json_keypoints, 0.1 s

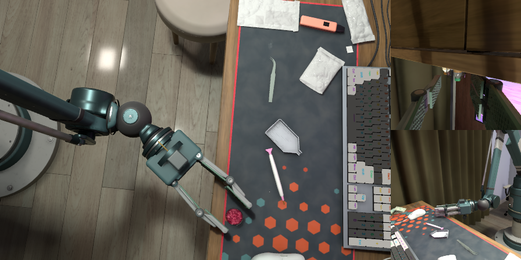R 833 558 43, 99 16 -3, -16 99 0, 61. Camera 775 505 914, -15 12 -98, 61 79 0
{"arm": {"points": [714.7, 539.1, 46.4, 839.4, 518.0, 42.6, 826.9, 597.6, 42.5]}}

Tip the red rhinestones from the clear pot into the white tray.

{"arm": {"points": [715.4, 539.7, 43.4, 839.9, 517.3, 39.4, 828.1, 597.1, 39.4]}}
